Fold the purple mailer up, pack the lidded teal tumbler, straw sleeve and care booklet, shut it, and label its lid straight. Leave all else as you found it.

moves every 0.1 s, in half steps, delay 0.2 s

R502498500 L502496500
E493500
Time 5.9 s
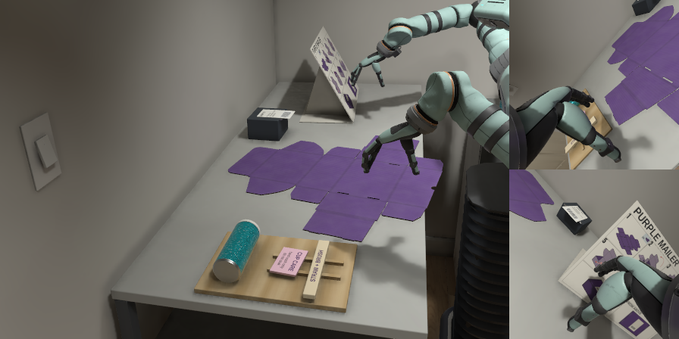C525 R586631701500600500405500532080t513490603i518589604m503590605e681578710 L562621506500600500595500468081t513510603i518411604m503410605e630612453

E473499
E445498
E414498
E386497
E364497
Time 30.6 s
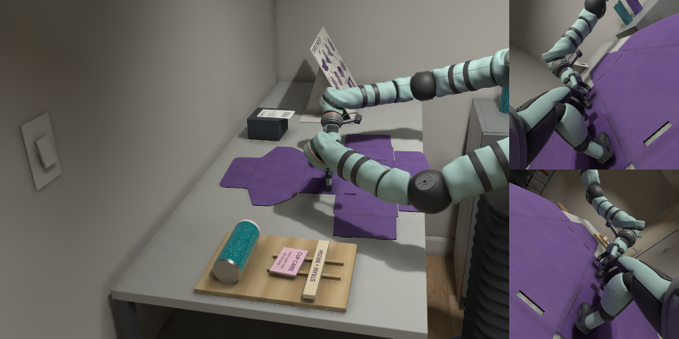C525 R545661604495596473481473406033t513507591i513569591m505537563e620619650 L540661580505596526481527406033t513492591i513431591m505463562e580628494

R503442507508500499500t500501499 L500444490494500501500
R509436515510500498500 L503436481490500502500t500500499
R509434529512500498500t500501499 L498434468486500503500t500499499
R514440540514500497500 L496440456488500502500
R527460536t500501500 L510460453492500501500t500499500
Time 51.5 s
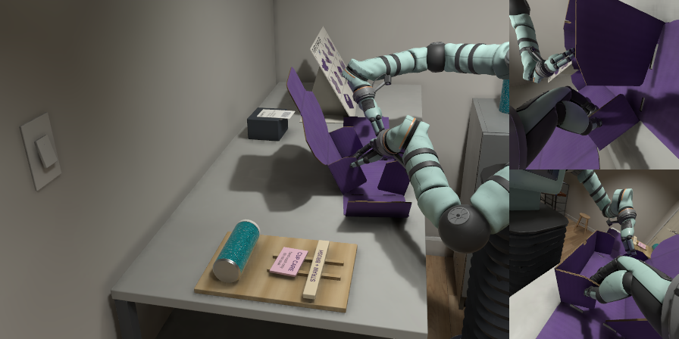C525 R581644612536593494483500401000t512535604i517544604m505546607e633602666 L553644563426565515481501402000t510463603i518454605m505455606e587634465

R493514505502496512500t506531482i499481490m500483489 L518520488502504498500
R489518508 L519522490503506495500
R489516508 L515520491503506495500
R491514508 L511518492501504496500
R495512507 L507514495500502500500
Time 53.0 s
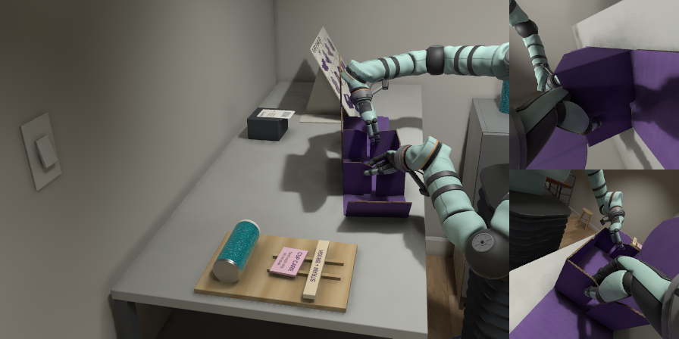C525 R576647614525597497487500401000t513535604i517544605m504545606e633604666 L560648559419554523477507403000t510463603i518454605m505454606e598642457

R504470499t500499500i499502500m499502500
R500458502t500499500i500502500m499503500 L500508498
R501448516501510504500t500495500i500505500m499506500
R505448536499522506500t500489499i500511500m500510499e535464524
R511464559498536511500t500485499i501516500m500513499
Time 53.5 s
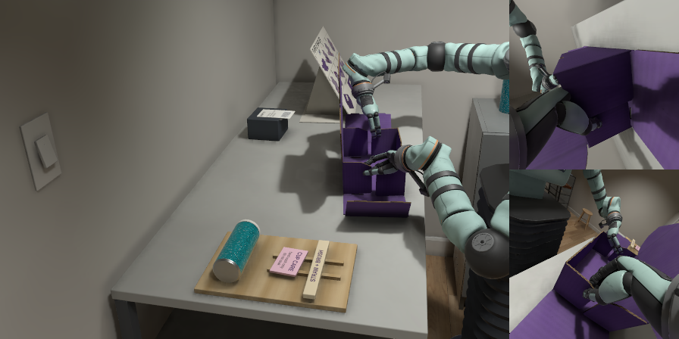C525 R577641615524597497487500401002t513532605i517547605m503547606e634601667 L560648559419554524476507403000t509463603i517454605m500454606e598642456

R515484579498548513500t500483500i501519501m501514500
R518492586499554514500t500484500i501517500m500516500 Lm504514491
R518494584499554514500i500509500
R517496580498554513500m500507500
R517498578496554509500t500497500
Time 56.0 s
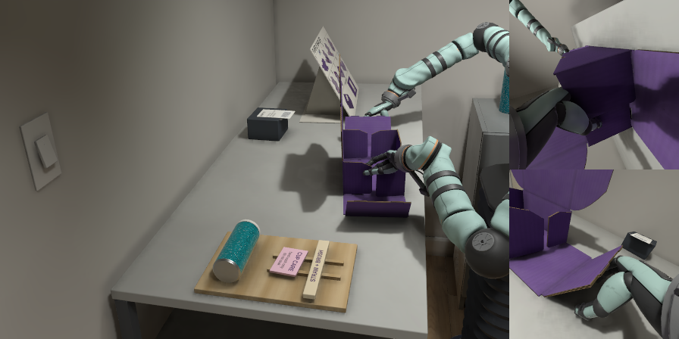C525 R585660654494588453400492497052t512507604i517571605m503572606e676591679 L560648559419554523477507403000t509464603i518455605m503454606e598642457

R499498472
R498496478500498502500
R499492484
R500486490500496502500
R501482494500494502500i501501500
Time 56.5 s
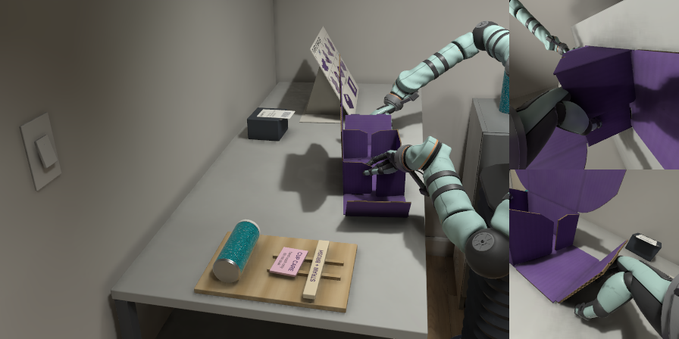C525 R585660648494588453400491497052t512507604i517571605m503572606e675590679 L560648559419554523477507403000t509463603i518455605m503454606e598642457

R501476494501492504500
R500472492501490506500
R500470488501486508500
R499468484501484508500i502500500
R496462478502480510500
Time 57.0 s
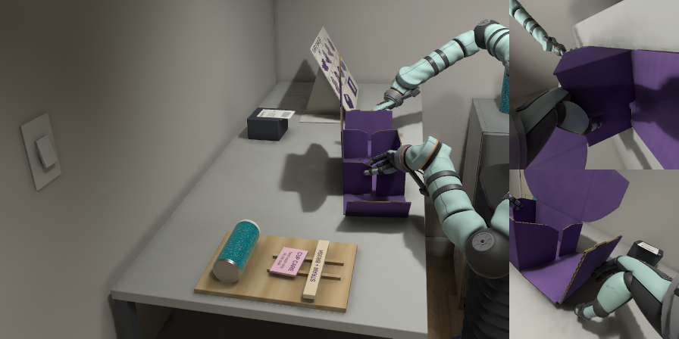C525 R585655646493588454401488492052t512507604i517572605m503572606e676589679 L560648559419554524477507403000t509463603i518455605m503454606e598642457

R495456472504476511500
R492450459507468515500i502501501
R488444447508460519500
R487448439508456519500i502502501e465516500
R484458434508456519500e459522499
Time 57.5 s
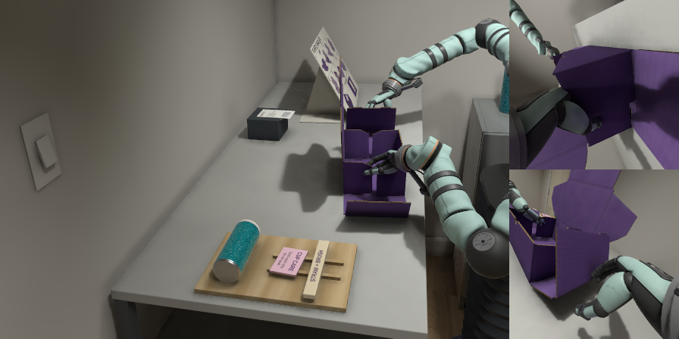C525 R584645640494589456407479471052t512507604i518571605m503572606e676589679 L560648559419553523477507403000t509463603i518455605m503454606e598642456

R480470428510454521500e449534497
R481480428512452520500i500501499e438538493 Lt508470483i498521489m501513493
R482494434514452518500
R480500445513452516500i499500499
R481508455515452515500
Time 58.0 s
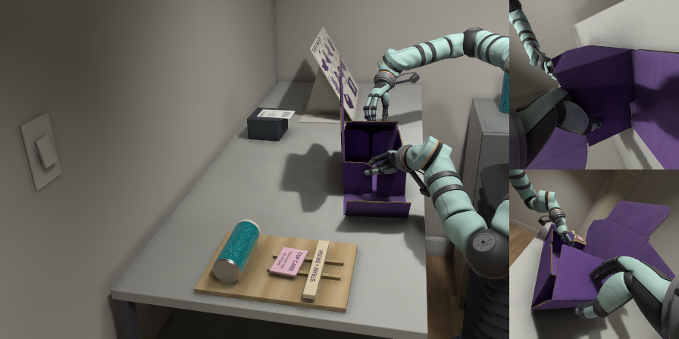C525 R579635622495592462434468432052t512507604i519572606m503571605e664595678 L560648559419553523477507403000t509464603i518455605m503454606e598642457

R481518465517452513500i499499500
R483524475518456511500
R486530482520462508500
R492532489517476503500
R497526494512492500500m501500500
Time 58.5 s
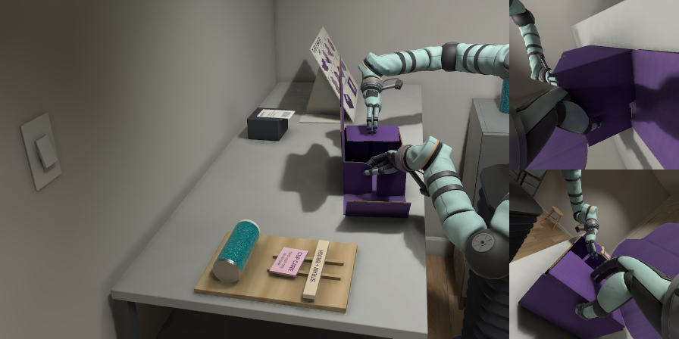C525 R574639612497597474476474406052t513506604i518572605m503572605e645604673 L560648559419553523477507403000t509463603i518454605m502454606e598643457

R500514498
hold
hold
R504504499502502500500t500503500
R506508499504502499500t500505500m499500500
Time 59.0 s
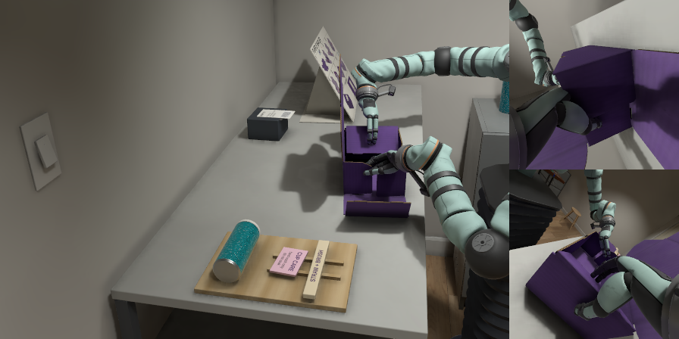C525 R572645611498598483487483402052t513506604i518572605m504572605e640606670 L560648559419553523477507403000t509463603i518455605m502454606e598643457

R506508501506502499500t500505500
R502506502506500499500t500501500i500499500
R501506504506500501500t501506500i500494500m500497500
R503506504
R503506504504500499500t500506500i500494500m500496500
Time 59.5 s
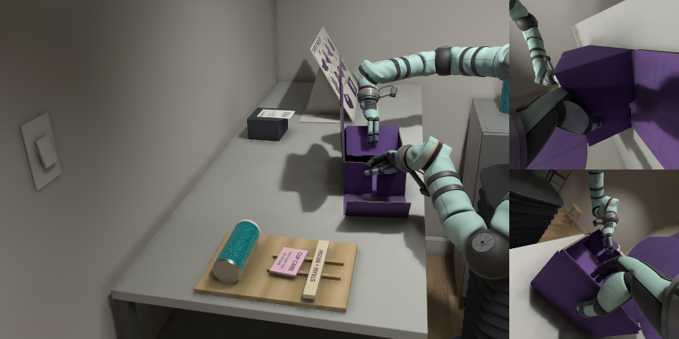C525 R573647611498599486485486402049t513510604i518572605m503572605e641606670 L560648559419553523477507403000t509463603i518455605m502454606e598643457

R501508506506500499500t500505500i500494500m500496500
R501508506506500499500i500494500m500496500
R501506506504500499500t500504499i500493499m500496499 Lt507471482i498521488m502514492
R503504506504500499500t500504499i500493499m500496499
R503504504504500499500t500504499m500496499
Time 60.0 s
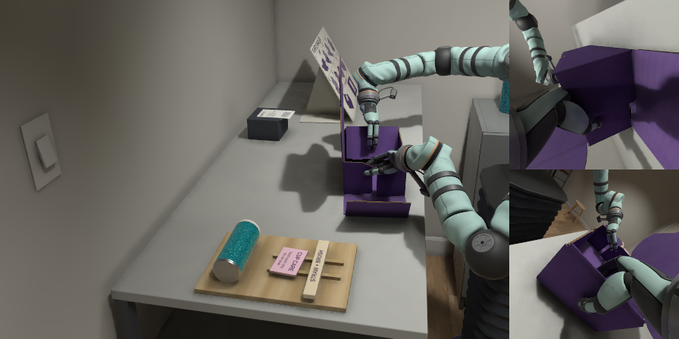C525 R573650613499600491485491402038t513517604i518568605m503568605e641606670 L560648559419553523477507403000t509463603i518455605m502454606e598643457

Ri500494500
R500498502m500497500
hold
R502498500 L502498500500500500500
hold
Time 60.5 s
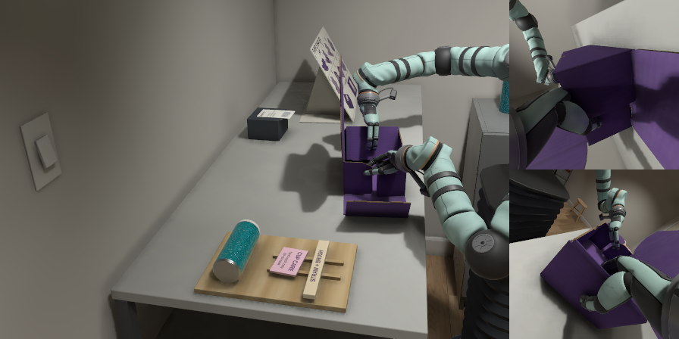C525 R573651614499600493485493401031t513521603i518565605m503565605e641606670 L560648559419553523477507403000t509463603i518455605m504454606e598643457

Rt500503500i499494499m500497500
Rt500504500i499494499m500497500
Rt500506499i500493499m500496499
Rt500507499i500492499m500495499
R500500502t501508498i500491499
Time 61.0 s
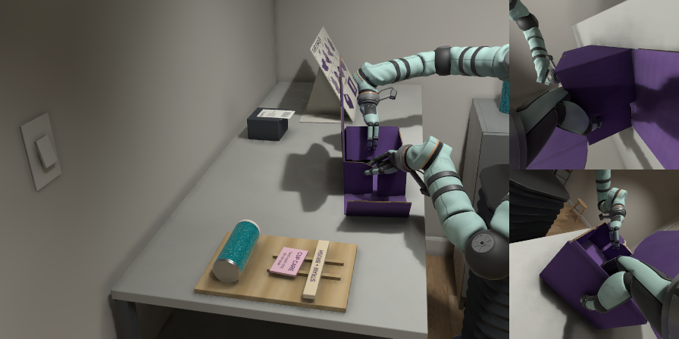C525 R574651614499600493485493401028t513522604i518563605m503563605e641606670 L560647559419553523477508403000t510464603i518455605m504454606e598643457

R501500504t501509498i500491498m500495499
R501502506502500500500t501510497i499490498m500495499
R501504506504500499500t501511497i499489498m500494499
R501506504504500499500i499488498m500494499
R501508504504500499500t501510497i500487497m500493498
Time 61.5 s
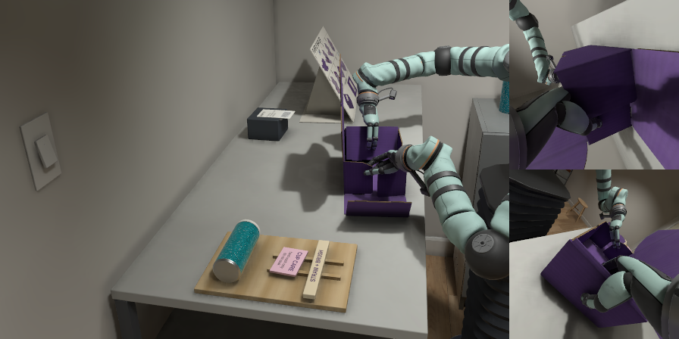C525 R573651615499600494485494401023t513526603i518561605m503562605e641606670 L560647559419553523477508403000t510464603i518455605m504454606e598643457

R501510506504500501500t501511497i500487497m500493498
R501514508506500501500t501511497i500487497 Lt505471483i498520489
R501514508t501511497i499488497m500494499
R501510504t500511497i499488497
R502508502t500511496i499488496m501495499
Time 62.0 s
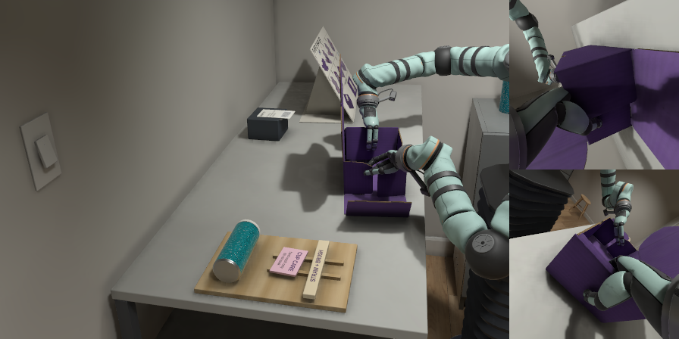C525 R574653616499600498485498401010t514532601i518555604m503556603e641606670 L560647559419553523477507403000t510464603i518455605m504454606e598643457

Rt501512496i499488496m501495499
Rt501513495i499487496m500495499
Rt501513495i499487496m500495499
Rt502515494i500487496m500494499
R500506498t502516493i500486495
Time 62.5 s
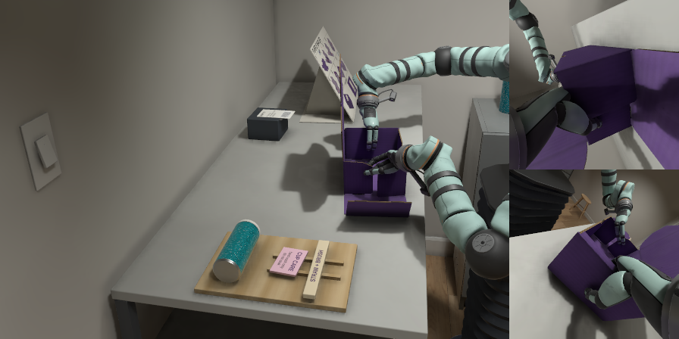C525 R574654617499600498485498401004t513535601i517551604m504552603e641606670 L560648559419554523477507403000t509464603i518455605m504454606e598643457

R500512498496500499500t502515494
R502520500494500499500t501511496i499489497m500496499
R502526500494500501500t501509496i499491497m500497499
R502528500496500501500t501508498i499493498m500498500
R502528500496500501500t501507498i499495498m500499500
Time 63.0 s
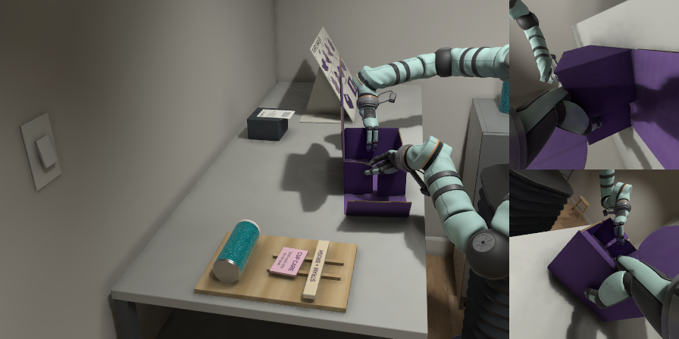C525 R574655616499600495485495401004t513534602i518550604m504551604e641607670 L560648559419554523477507403000t509464603i518455605m504454606e598643457

R500528502494500501500t501507498
R502528502492500500500i499497499
R502530500490500500500t500508497m500501500
R500530500490500500500t500508498i500498500
R502528500490498500500i500499500
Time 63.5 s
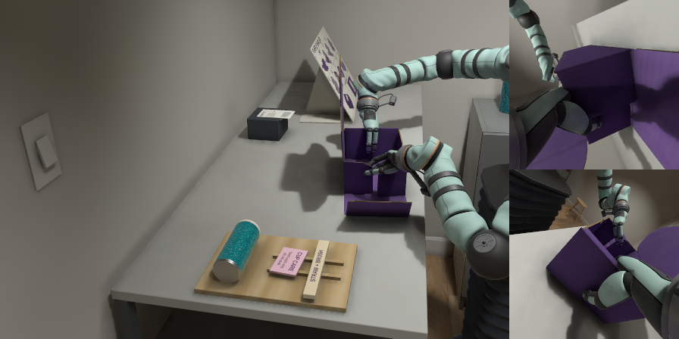C525 R574656615498600491485491402006t513529603i517547603m504550604e642609670 L560647559419554523477508403000t509464603i518455605m504454606e598643457

hold
Rt501510497
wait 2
R503516506t501517494i500496498m500498499 L500498508t503484493i499511495m500507496
R503506507496500501500t503524490i500491496m500495498 L501498514t499500500i500501500m500501500
R501500508500500500500t503524490 L503500518t500501500i500499500m500499500
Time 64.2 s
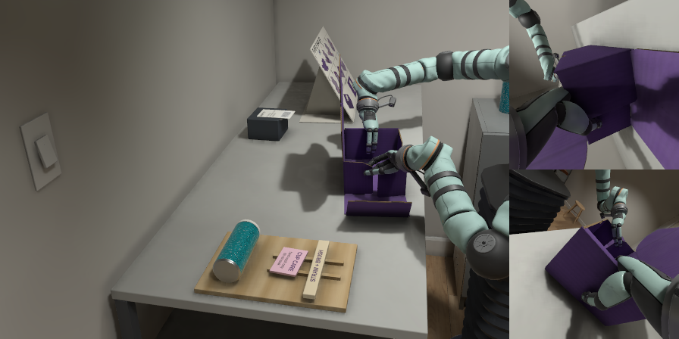C525 R573656615498599488485488402008t513527604i517546603m504551604e642610670 L560648559419554523477508403000t509464603i518455605m504454606e598643457

R501494508504500499500t503524490i499490496m500496499 L504498522t500501500i500499500m500498500
R503494504i499489495 L503494516t500501499i500498499m500498499
Rt502524489i499487494m500496498 L505488505t500502500i500498500m500497500
Rm500495498 L507480497t502510501i500491500m500492500
Ri499486494 L511474492500500500500t503518501i500486500m500487500
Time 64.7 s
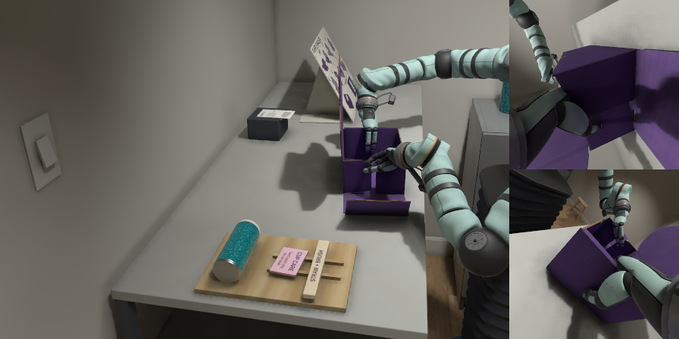C525 R573656617499600492485492401004t513530604i517547604m503548603e642609670 L560647563419554523477507403002t509466603i517452605m504452606e596644461

L515470491502500491500t503519501i500483500m500486500
L517464491502498479500t502518500i500483500m500485500
L522448486504496465500t501512500i500489500m500488500
L527440479506492454500
L520452464507484452500
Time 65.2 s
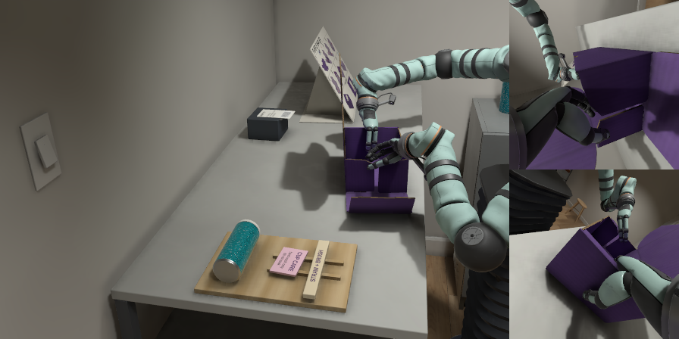C525 R574655617499600491485491402004t513530604i518546604m503548603e642609670 L564640562423559523478510403038t512486605i518434606m504436606e593640461

L507472450507478452500
L499488441506472454500
L494496436506468454500
L490498435506468454500
L490498437504470457500
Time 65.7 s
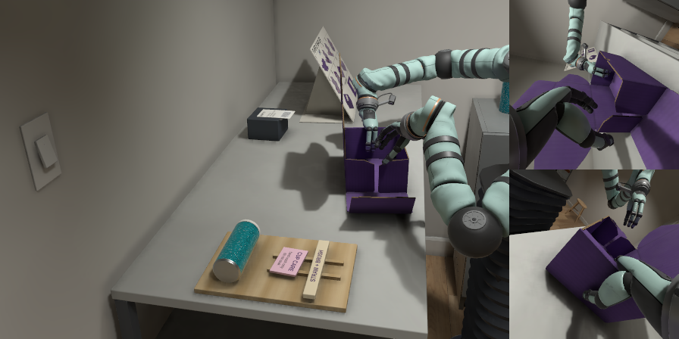C525 R574655617499600491485491402004t513530604i518546604m503548603e642609670 L568631551452586518502521402052t512493604i518428605m504429606e589629454

L490498437504470457500
L492498436504468457500e526472452
L492500434507466460500
L491504432508462464500
L495508432509458472500
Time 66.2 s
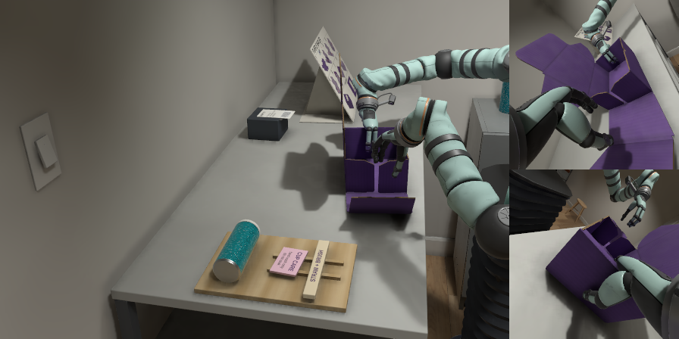C525 R573655617499600491485491402004t513530604i518546604m503548603e642609670 L566632533488598513540517410052t512493604i518428605m504428606e595620439

L497512429511452482500
L499516429510450486500e566492453
L500520433510450486500e564498462
L500532447508454488500e554506474
L501546461508460490500e546526487
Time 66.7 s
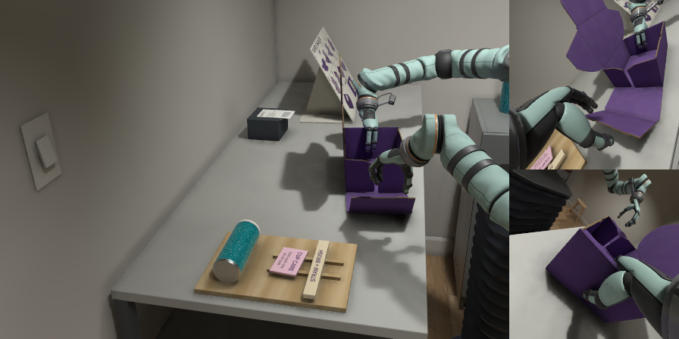C525 R574655616499600491485491402004t513530604i518546604m503548603e642609670 L565635514505597523577511437052t512493604i518428605m504428606e611614424

L503558481508470490500
L504564499509478492500
L505560517511488494500
L508550531513496495500
L510536543514500497500
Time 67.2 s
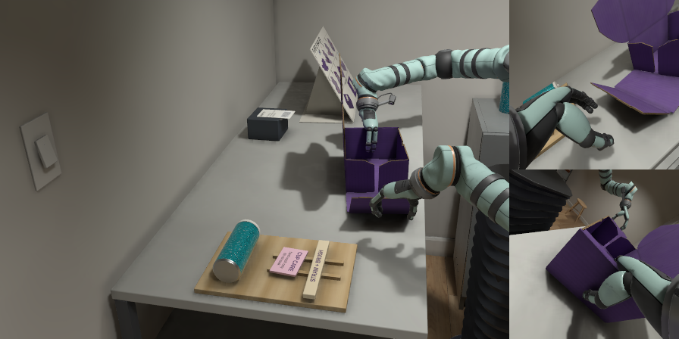C525 R573655616499600491485491402004t513530604i518546604m503548603e642609670 L565649506506594534594506467052t512493604i518428605m504428606e624622421

L511524547514500499500
L509512539512500500500
L507504527
L505500513502500500500
L503498504502500500500
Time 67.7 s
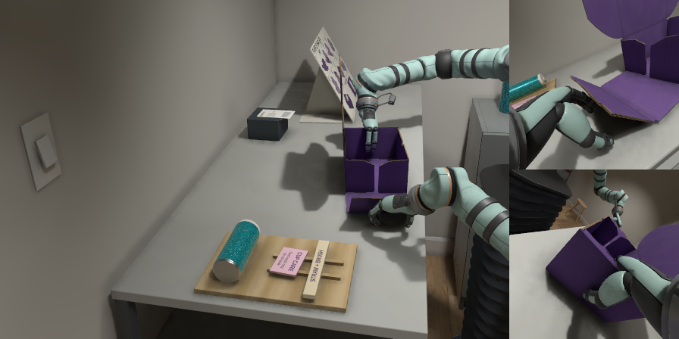C525 R573655616499600491485491402004t513530604i518546604m503548603e642609670 L567658517508589546595507470052t512493604i518428605m504428606e625637428

Rt503523490i499486493m501495498
hold
hold
hold
hold
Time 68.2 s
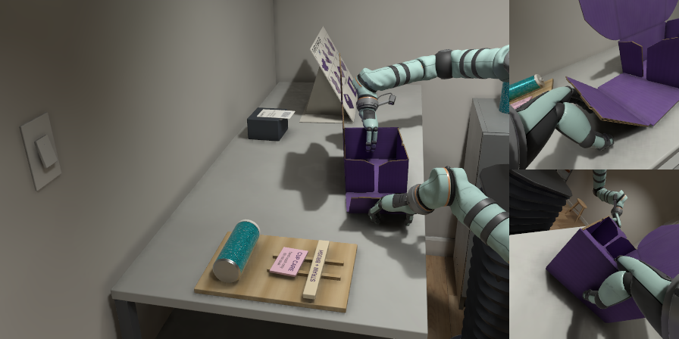C525 R573655616499600491485491402004t513530604i517546604m504547603e642609670 L567659518508588547595507470052t512493604i518428605m504428606e625638429

R504496499500500500500 L500498502
hold
L502498500
hold
hold
